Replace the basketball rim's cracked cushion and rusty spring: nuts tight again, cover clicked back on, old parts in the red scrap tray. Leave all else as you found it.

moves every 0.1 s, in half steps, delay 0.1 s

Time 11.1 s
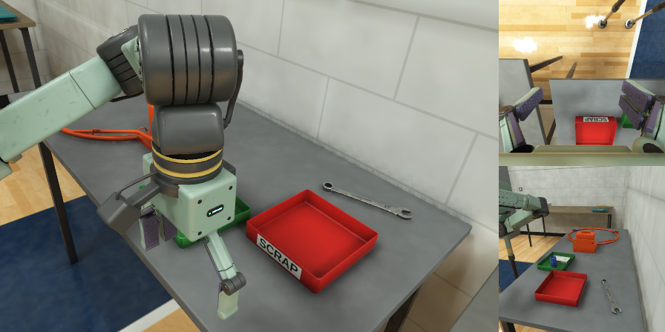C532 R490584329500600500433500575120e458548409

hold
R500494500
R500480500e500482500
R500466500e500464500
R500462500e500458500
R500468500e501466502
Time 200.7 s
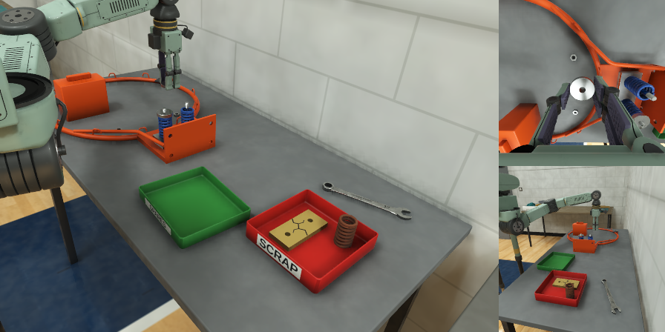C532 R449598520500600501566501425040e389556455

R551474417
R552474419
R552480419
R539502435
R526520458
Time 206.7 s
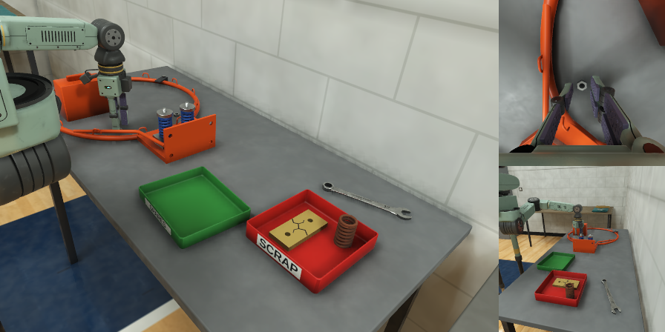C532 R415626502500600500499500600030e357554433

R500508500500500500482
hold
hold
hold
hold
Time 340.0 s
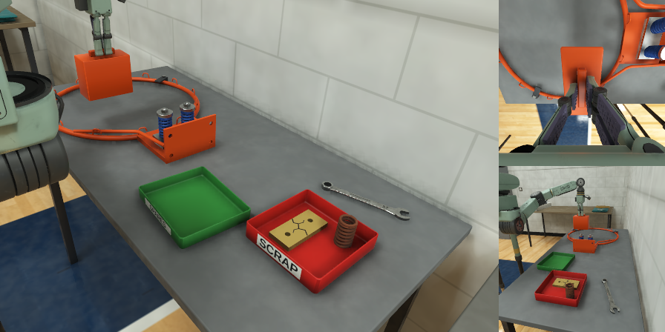C532 R407576515500600500566500425013e368543438

R588474456
R588474456e520494511
R588474456500498500500e524498516
R587476454e528498519
R587476454e532496519
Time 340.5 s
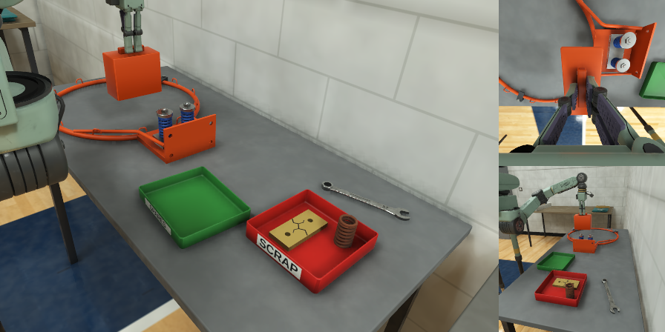C532 R431569503499600500567501426013e372540440

R586480456e537498521
R589482455
R586486456
R569504463
R544530476
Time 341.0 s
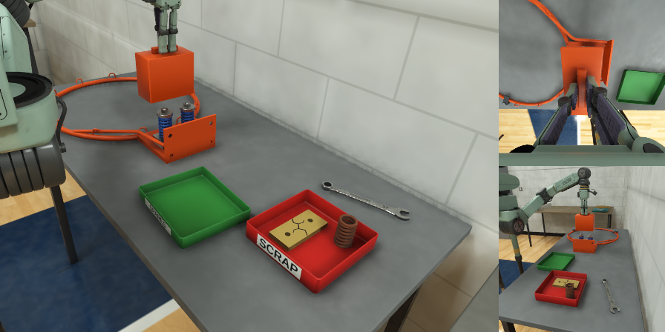C532 R455564490499600500567501426013e383537445

R523552488
R506562498
R498564501
R498566501
R500564500
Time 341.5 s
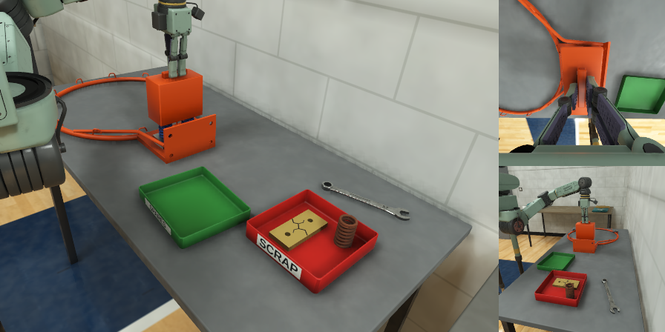C532 R459580488500600500567500426013e383543448

R500558500
R500534500
hold
hold
hold
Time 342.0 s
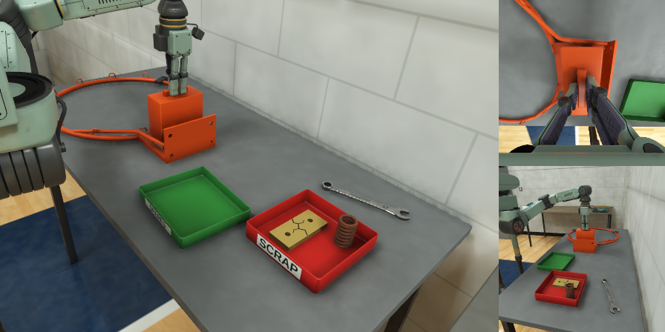C532 R459590488500600500567500426013e380548449

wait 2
R500500500
R500502500
R499506498
R499508498
R500508500
R500510500499500498500
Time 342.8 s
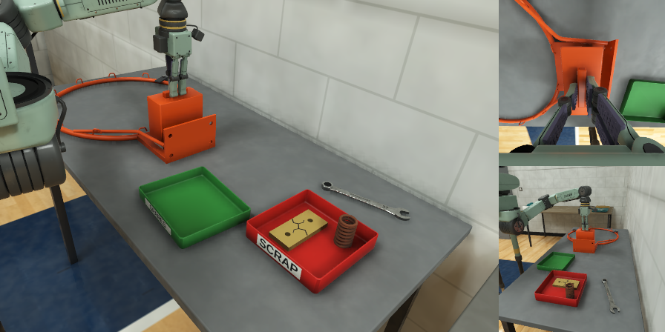C532 R459591488500600500567500426013e380549449

R500510500
R500510500
R500508500
R500508500
R500510500
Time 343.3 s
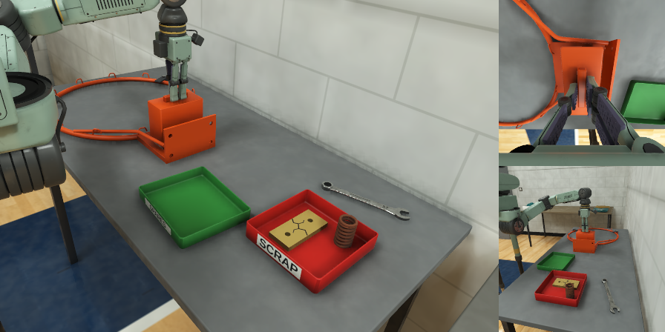C532 R459594488501600500567499426013e379551449

R500510500
R500506500
hold
R500500500
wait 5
R500510500
R500518500501500502500
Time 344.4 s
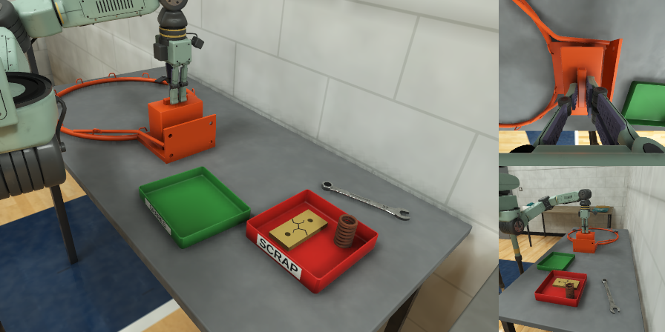C532 R459596488501600500567500426013e379551449

R500520500
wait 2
R500508500
R500498500
R500496500
hold
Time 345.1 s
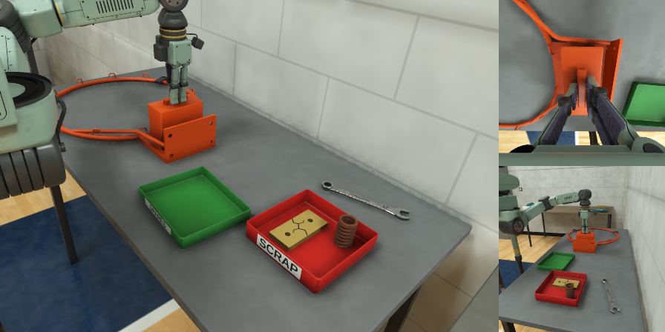C532 R459596488500600500567500426013e379551449

hold
R502496499501500502518
R500490500501500502540
R499460498498500501540
R499432492498500501540
R491424469500500500536
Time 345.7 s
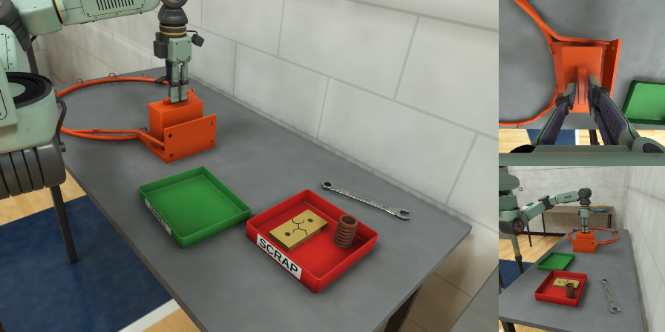C532 R459592488500600500567500426024e380549449

R479434442
R469452419
R468470407
R472482416
R478486433
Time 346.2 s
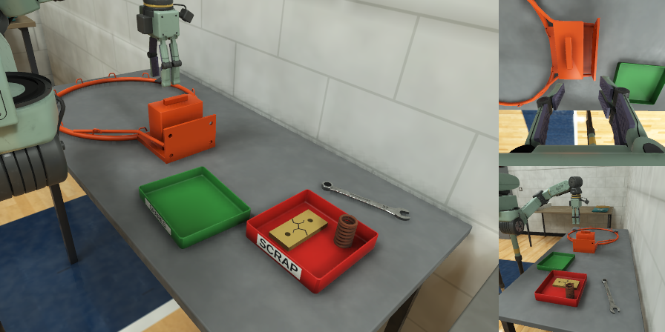C532 R454576471500600501567500426060e372541441

R486492462
R494498487
R499502498498500501500
hold
hold
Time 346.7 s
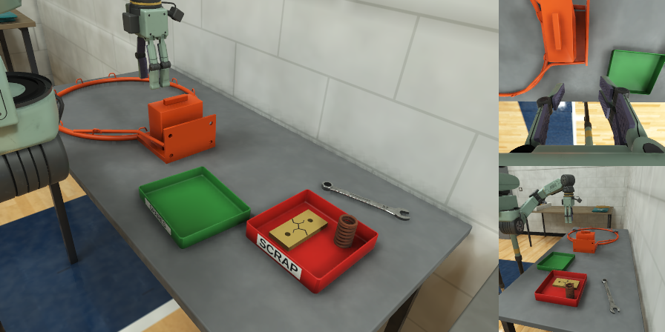C532 R450574462500600500567500426060e368540437

hold
hold
hold
hold
hold
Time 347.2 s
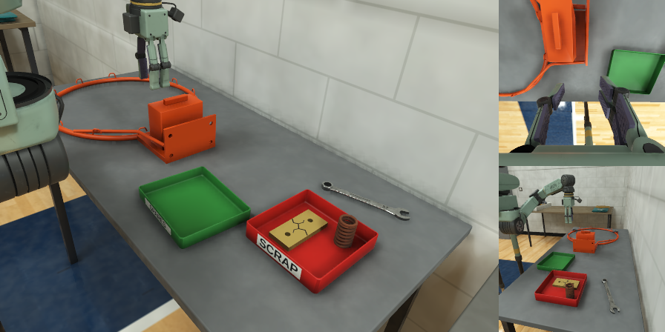C532 R450574462500600500567500426060e368540437

hold
hold
hold
hold
hold
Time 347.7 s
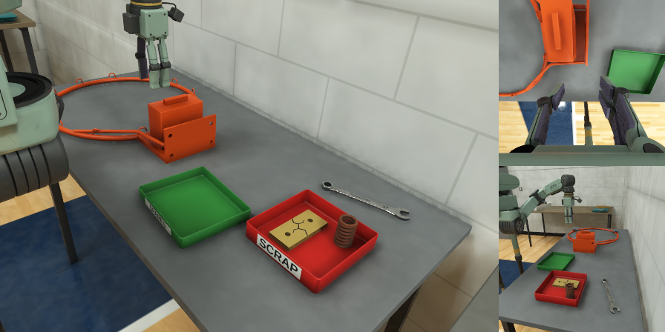C532 R450574462500600500567500426060e368540437

done
